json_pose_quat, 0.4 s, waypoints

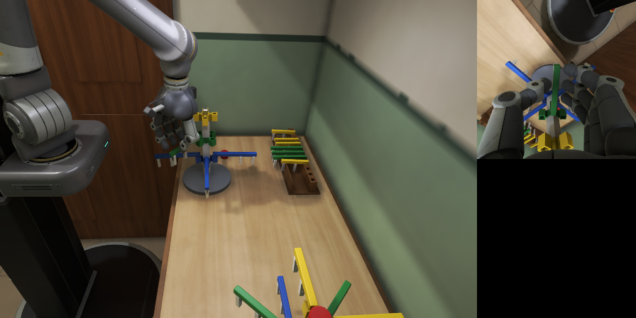R 400 23 219, -6 8 -99, -75 66 10, 18, tips 0 -21 176, 30 20 178, 0 20 178, -30 20 178. Base. Camera 514 -698 675, 7 81 -58, 100 -6 4
{"arm": {"position": [0.400, 0.023, 0.219], "rotation": [0.010, 0.411, -0.910, -0.049], "gripper": 0.018, "thumb": [0.000, -0.021, 0.176], "index": [0.030, 0.020, 0.178], "middle": [0.000, 0.020, 0.178], "ring": [-0.030, 0.020, 0.178]}, "base": [0.000, 0.000, 0.000]}

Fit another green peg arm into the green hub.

{"arm": {"position": [0.442, 0.001, 0.242], "rotation": [0.000, 0.338, -0.940, -0.048], "thumb": [0.000, -0.022, 0.176]}}
